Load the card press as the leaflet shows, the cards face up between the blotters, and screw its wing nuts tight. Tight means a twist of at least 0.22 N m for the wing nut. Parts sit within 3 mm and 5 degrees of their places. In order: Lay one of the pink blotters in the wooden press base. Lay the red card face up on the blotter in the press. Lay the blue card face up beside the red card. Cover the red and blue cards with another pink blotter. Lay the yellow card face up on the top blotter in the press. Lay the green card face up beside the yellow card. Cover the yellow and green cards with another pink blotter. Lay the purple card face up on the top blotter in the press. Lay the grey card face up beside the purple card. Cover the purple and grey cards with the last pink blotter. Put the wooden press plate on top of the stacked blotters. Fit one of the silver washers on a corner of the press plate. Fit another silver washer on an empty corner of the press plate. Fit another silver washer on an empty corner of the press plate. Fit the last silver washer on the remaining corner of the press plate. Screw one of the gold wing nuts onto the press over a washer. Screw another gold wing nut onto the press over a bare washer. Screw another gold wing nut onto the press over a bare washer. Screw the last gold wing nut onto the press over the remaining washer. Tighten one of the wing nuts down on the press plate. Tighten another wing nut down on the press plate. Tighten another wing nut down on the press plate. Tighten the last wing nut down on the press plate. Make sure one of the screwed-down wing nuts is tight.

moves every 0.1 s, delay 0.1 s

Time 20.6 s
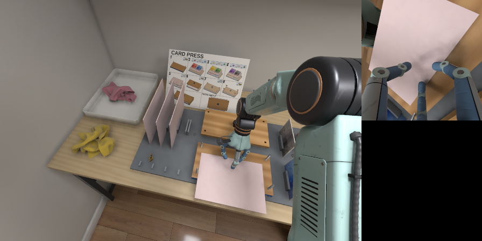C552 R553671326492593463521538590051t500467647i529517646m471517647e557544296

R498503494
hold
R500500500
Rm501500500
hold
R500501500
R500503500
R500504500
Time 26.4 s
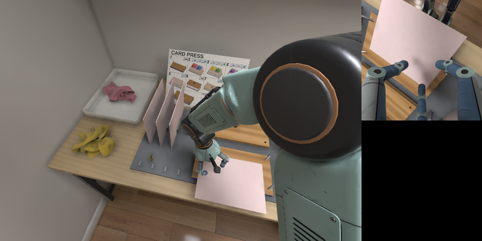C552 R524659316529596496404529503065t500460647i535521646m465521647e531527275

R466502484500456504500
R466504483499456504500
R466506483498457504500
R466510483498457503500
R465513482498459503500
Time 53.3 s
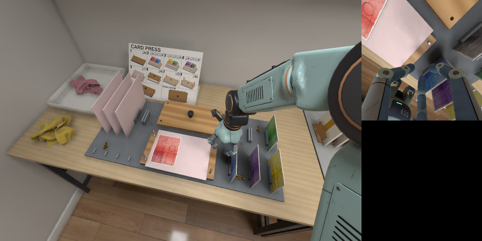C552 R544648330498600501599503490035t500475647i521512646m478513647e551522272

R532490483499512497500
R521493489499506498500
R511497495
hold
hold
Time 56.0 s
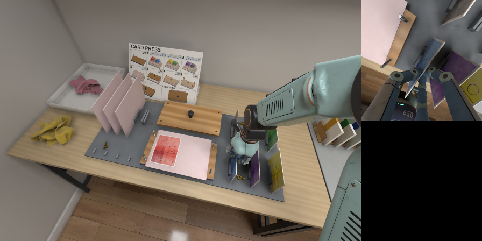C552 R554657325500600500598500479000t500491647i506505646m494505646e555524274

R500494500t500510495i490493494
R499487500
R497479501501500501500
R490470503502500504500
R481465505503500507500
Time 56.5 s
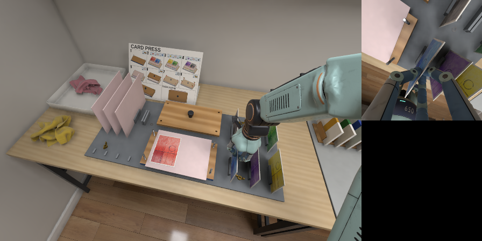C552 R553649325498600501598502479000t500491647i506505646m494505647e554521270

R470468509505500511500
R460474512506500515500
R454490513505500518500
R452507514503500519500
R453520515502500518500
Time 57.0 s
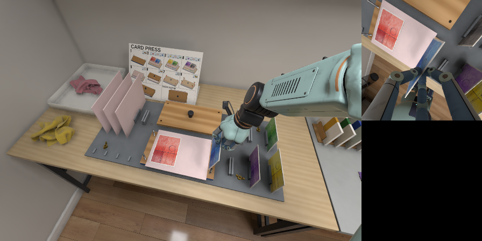C552 R530638331471595509593531480000t500491647i506505646m494505647e552517264

R457525513501500516500i491493494
R467521510501500511500
R478514506501500507500
R490507502
R497503501
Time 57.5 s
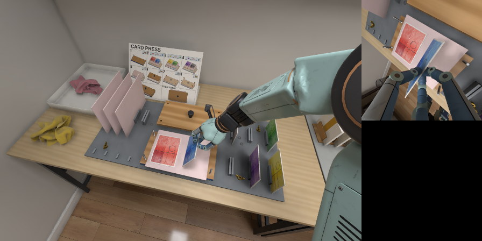C552 R514647336455589510586546481000t500491647i506505646m494505646e549524275

R500501500
hold
R499501500
R496504500
R493508501
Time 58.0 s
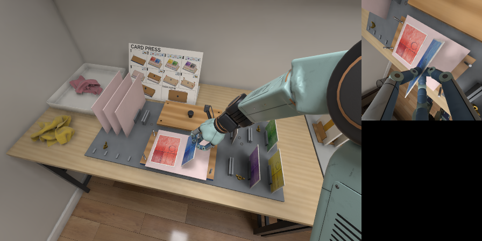C552 R513648336455588510586547481000t500491647i506505646m494505646e549524276

R492511501500499501500
R494512501
R497510501
R499506500
hold
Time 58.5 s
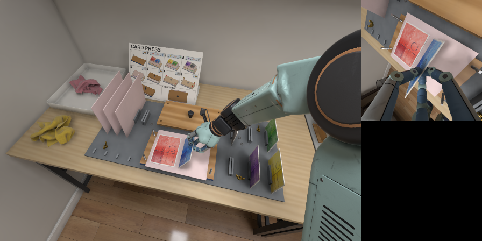C552 R510653336454588510586547481000t500491647i506505646m494505646e548527280

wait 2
Rt500505498i495497497m506496497
Rt500499500i499500500m501500500
Rt500498500i502501500m498501500
Rt500496500i504502500m496502500
Rt500491499i509504499m491505499
Rt500484499i514507500m486507500
Rt500488499
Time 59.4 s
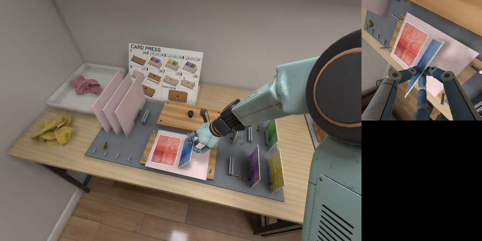C552 R511653336454588510586547481014t500484647i512508646m489508646e548527280

hold
Rt500499500
hold
R503501500m499500500
R509503499
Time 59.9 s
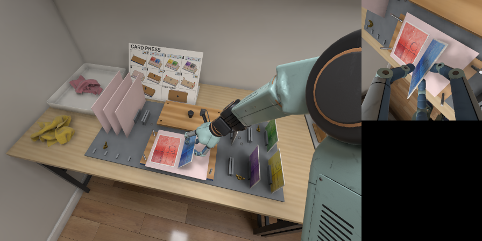C552 R511653336454588510586547481035t500474647i522513647m479513647e548527280

R514506498499500499500
R517511497
R518515496
R516518496500501500500
R514519497
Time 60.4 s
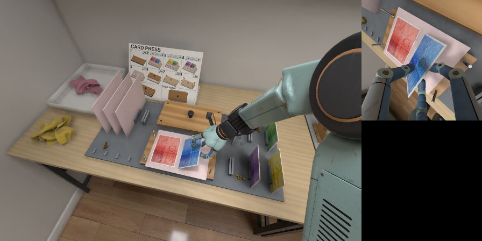C552 R519658335454588509586547481035t500474647i522513647m478513647e552530283

R512520497
R510520498
R506517499
R504514499
R503510499
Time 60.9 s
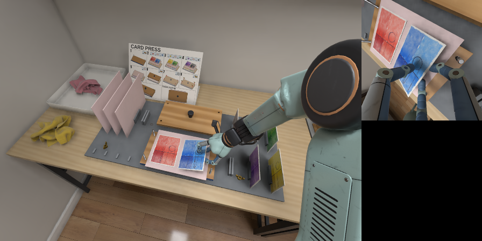C552 R524669334454588510586547480035t500474647i522513647m478513647e554536289

R502507499
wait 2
R500500500
hold
R501500500
R507497498
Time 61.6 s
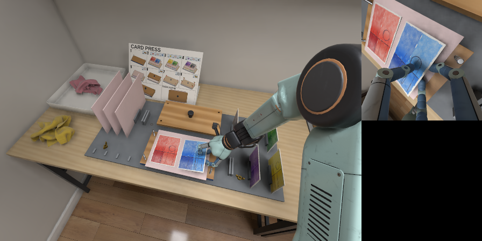C552 R525671334455589510586547480035t500474647i522513647m478513647e555537290

R513493497501499500500
R512485497
R508479498
R503484499
hold
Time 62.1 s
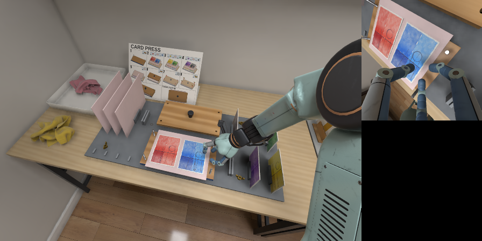C552 R530664333454588511586547482035t500474647i522513647m478513647e557532285

hold
hold
R498499500500494500500
R496498501501486499500
R493499503501475498500
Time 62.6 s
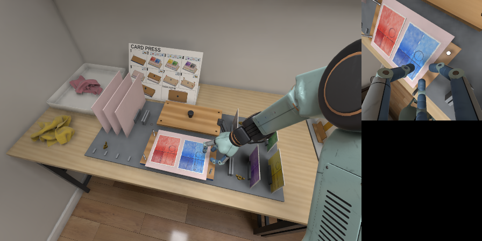C552 R529663333454589506588546491035t500474647i522513647m478513647e557533285

R490499504501466497500
R489501504502461497500
R488502505503458497500
R487503504503456497500
R487502504504456497500
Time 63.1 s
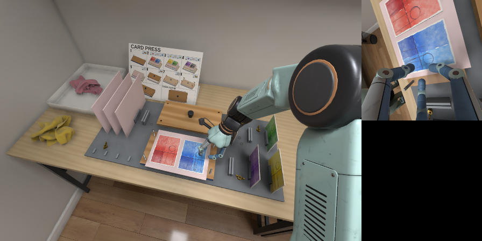C552 R524664334463591482578541548035t500474647i522513647m478513647e552538290

R487502504504456498500
R486503503504456498500
R486503503504457498500
R486503503504457498500
R487503503504457499500
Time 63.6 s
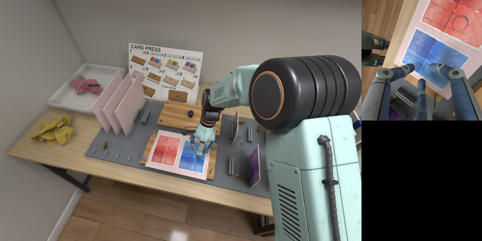C552 R517665335492595469509532594035t500474647i522513647m478513647e538545295

R487502502505456500500
R486502502505456501500
R486503502504457501500
R487503502504457501500
R487503502505457501500
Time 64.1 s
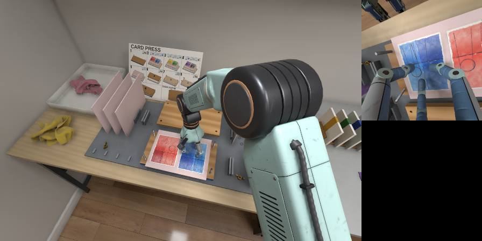C552 R510667337513597480435524572035t500474647i522513647m478513647e528545293

R485503501504459502500
R484503502503463502500
R486503502503471502500
R489502502502481501500
R495501501501492500500
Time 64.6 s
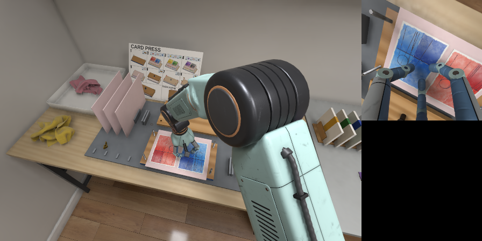C552 R503668338518598495405519523035t500474647i522513647m478513647e522544290

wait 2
R500500500500500500500
hold
R500501500
R499503500
R499504499
R499505499
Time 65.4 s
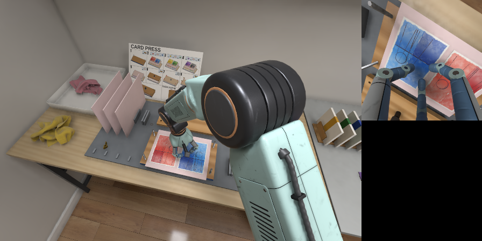C552 R502669338518598496404519521035t500474647i522513647m478513647e522544290

R499505500
R499505500
R500505500
R500505500
R500505500
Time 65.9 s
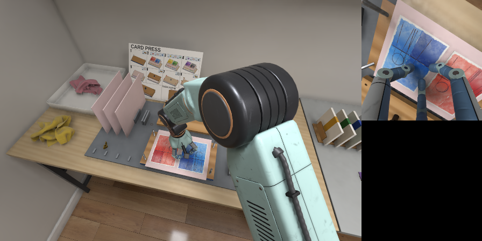C552 R502672338518598496404519522035t500474647i522513647m478513647e521546291

R500500500
hold
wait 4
R498499500
R496498501
R493499502
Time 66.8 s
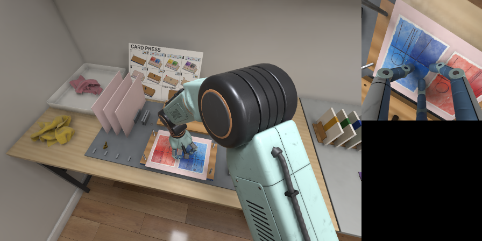C552 R501672338518598496404519522035t500474647i522513647m478513647e520546291

R492501502
R494502501
R498502500
R500502500
hold
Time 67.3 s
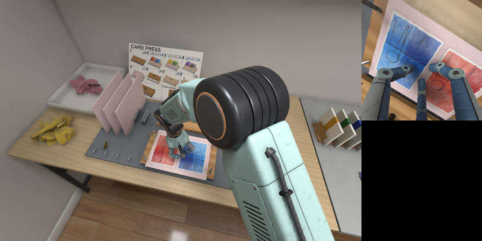C552 R499672338518598496404519522035t500474647i522513647m478513647e519547292

hold
hold
R501500500
R502500500
R502500500
R502499499
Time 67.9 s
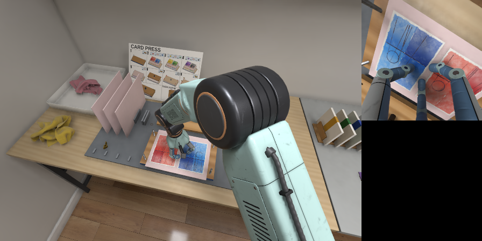C552 R499673339518598496404519522035t500474647i522513647m478513647e519547292

R502499499
R502500500
hold
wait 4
R501500500
hold
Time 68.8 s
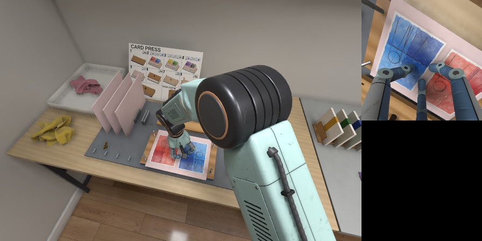C552 R500672338518598496404519522035t500474647i522513647m478513647e520547292

R501500500
hold
hold
R498501501
R497501501
hold
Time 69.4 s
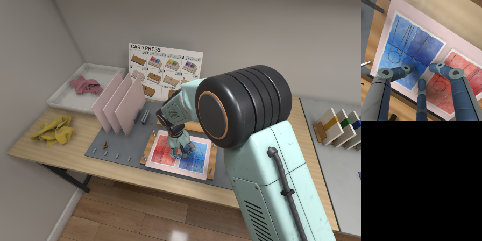C552 R500672339518598496404519522035t500474647i522513647m478512647e520547292

R499501500
R500501500
R501501500
R502501500
R502501500
hold
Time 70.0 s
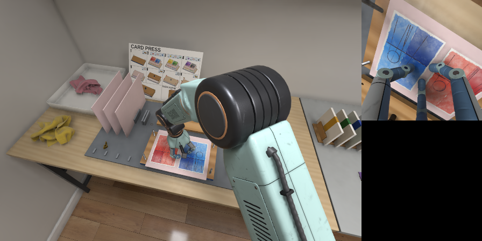C552 R500672339518598496404519522035t500474647i522513647m478513647e520547292

Rm499500500
hold
hold
R502501500
hold
Ri500499500
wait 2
R501498498
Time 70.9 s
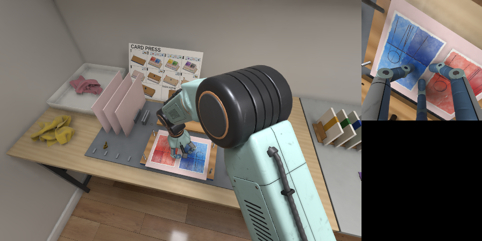C552 R500672339518598496404518522035t500474647i522513646m478513646e520547292

R501494496501500500500
R506494488503500500500
R511496479504500499500
R514498473504500499500
R516498472504500499500
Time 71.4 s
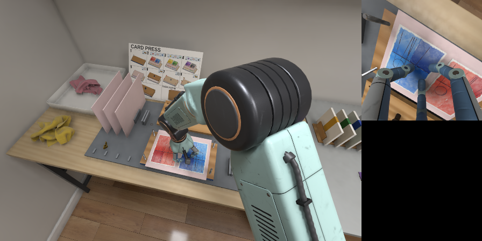C552 R505670331519598501404518522035t500474647i522512646m478513647e522540286

R516498472505500499500
R515499474504500499500
R510502481503500499500
R506505489
R503506496
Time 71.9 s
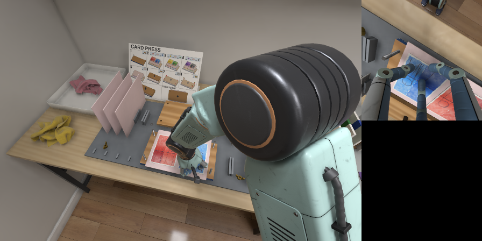C552 R511671319520598508404518524035t500474647i522512646m478513647e524534281

R501505499
R500502500
hold
Ri500501500
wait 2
R500501501
hold
R500501502
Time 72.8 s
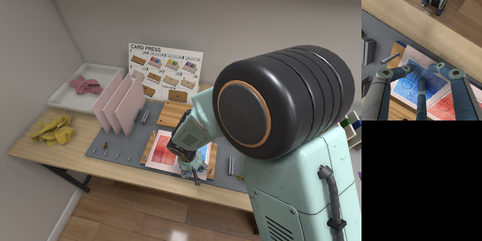C552 R512672319520598508405518524035t500474647i522513646m478513647e524535282

hold
R500501502
hold
Ri501501501
hold
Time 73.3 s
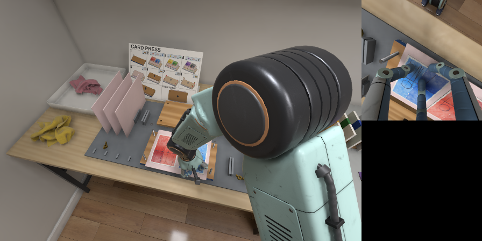C552 R511672320520598508405518524035t500474647i522512646m478513647e524535283

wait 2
R500500501
R501500502
R501501502
R500501502i500502501
R500501501
hold
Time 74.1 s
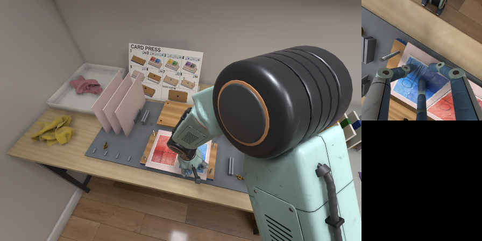C552 R512672321520598507405518524035t500474647i523512647m478513647e524535283

hold
R500498500
R499494499501501500500
R498487501501505500500
R498481505500512500500i500499499
R498479513500524501500
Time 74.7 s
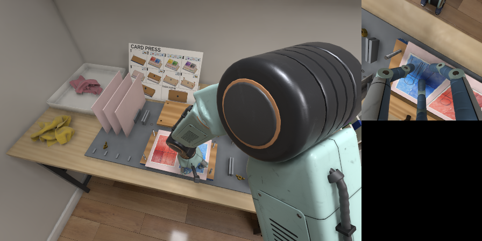C552 R511667321521598506407518532036t500474647i522514647m478513647e525532280

R497479522500534502500
R496481527501540503500
R496481529501544503500
R496481529502545503500
R496482529502545502500
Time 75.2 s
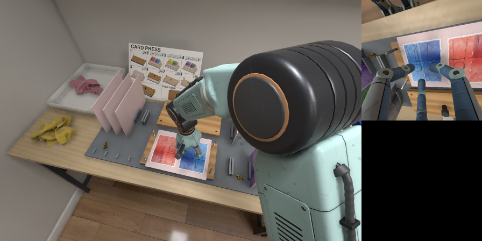C552 R509656335515599494454513588035t500474647i522513647m478513647e529534283

R496482529502546502500
R496481529503545502500
R497481529504545501500
R496481529504546501500
R496482529504546501500
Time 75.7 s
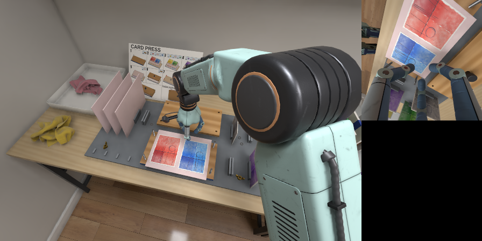C552 R506645350505599490536508593035t500474647i522513647m478513647e531538288

R496481529504546500500
R496482528503545500500
R495481528504545499500
R496481529504545498500
R495480530503545498500
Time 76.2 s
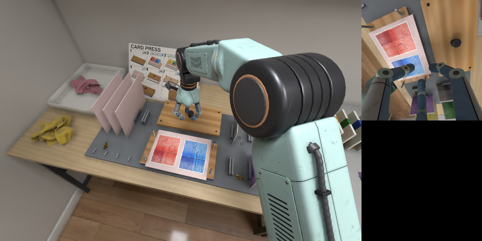C552 R503635366499600495594502533035t500474647i522513647m478513647e532543292

R495479533503541499500
R495478534503535498500
R495482529502525498500
R496488520501514499500
R498493511
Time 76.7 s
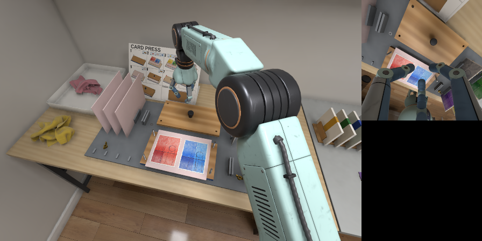C552 R501625382500600499598500478035t500474647i522513647m478513647e529555300

hold
hold
hold
hold
B500502500
B500506500
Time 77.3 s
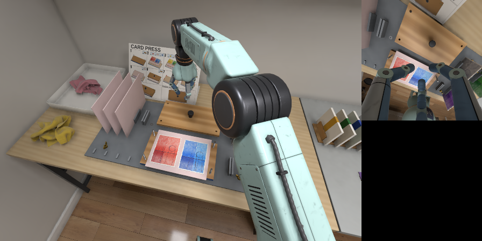C552 R501624383500600499597500477035t500474647i522513647m478513647e528556301

B500511500
B500516500
B500520500
B500524500
B500527500
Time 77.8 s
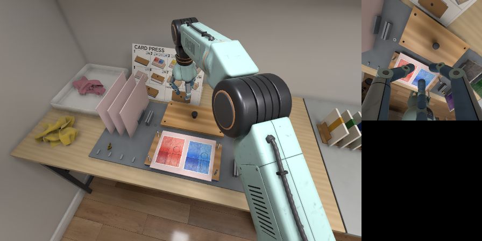C552 R501624383500600499597500478035t500474647i522513647m478513647e527556301

B500530500
B500533500
B500534500
B500536500
B499537500
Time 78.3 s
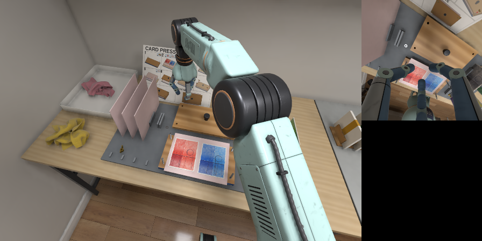C552 R501624383500600499597500478035t500474647i522513647m478513647e526556301

B499537500
B500537500
B500536501
B500535501
B500533500
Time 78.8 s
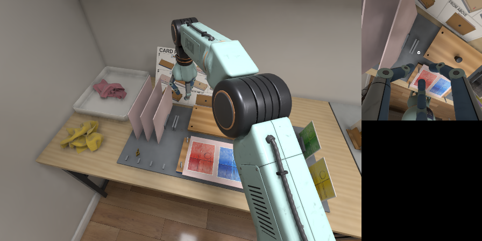C552 R501624382500600499597500478035t500474647i522513647m478513647e527556301

B500532500
B500529500
B500525500
B500521500
B500518500
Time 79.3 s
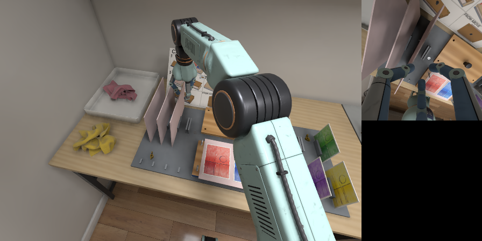C552 R501624383500600499597500478035t500474647i522513647m478513647e528556301

B500513500
B500509500
hold
hold
hold
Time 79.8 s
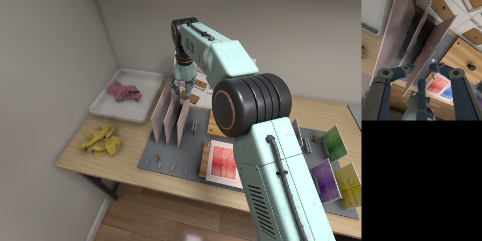C552 R501624383500600499597500478035t500474647i522513647m478513647e529556301

hold
hold
R500506497t500502500i498499500m502499500
R502513494t500505500i496498500m504498500
R503519494t500505500m504498500
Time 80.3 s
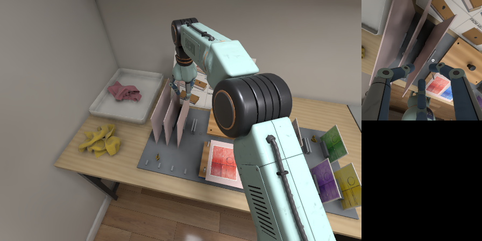C552 R501626382500600499597500478034t500475647i522513647m478512647e529555300

R502521495501500500500t500505500i496497500m504498500
R500518497t500505500i496497500m504498500
R500513499t500505500i496497500m504498500
R500507500t500505500i495498500m504497500
Rt500505500i495498500m504497500
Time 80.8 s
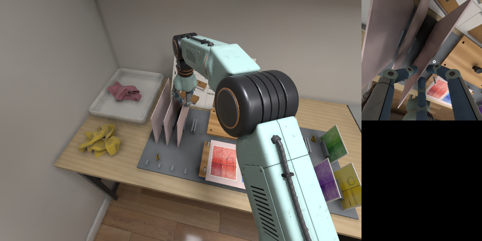C552 R502635380500600500597500478019t500484647i516509647m484509647e529554300

R500500500t500505500i495498500m505497500
Rt500505500i495497500m505498500
Rt500505500i495497500m505498500
Rt500501500i495497500m505497500
Rt500499499i500499499m505496499
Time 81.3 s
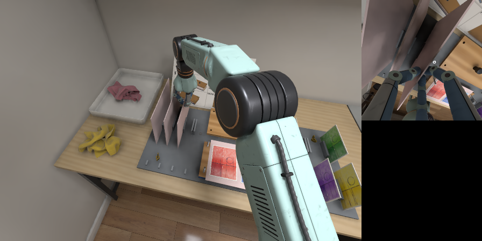C552 R502635380500600500597500478006t500490647i509506647m490507647e529554300

Rm506496499
Rt500506497i495496497m504497497
Rt500512496i488493494m509494493
Rt500516493i483490490m514491489
Ri484490490m515490489
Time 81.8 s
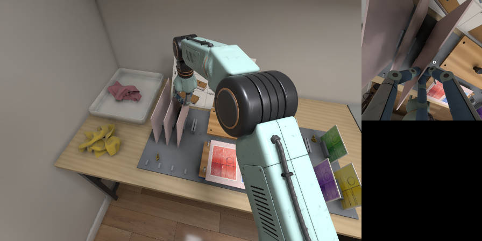C552 R502635380500600500597500478001t500490647i506505646m494505646e529554300

hold
hold
R500497500
R500494500
R500488500
R501482500500499500500
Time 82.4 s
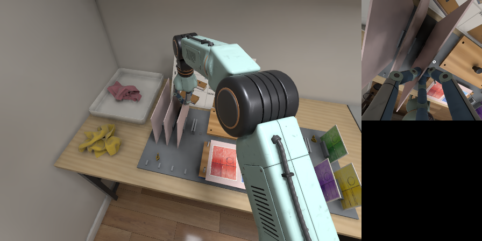C552 R502632380500600500597500478000t500491647i506505646m494505646e529553299

R504475497500496501500
R509473494500493503500
R519476488500486505500
R529482482500478507500
R536486479499473509500
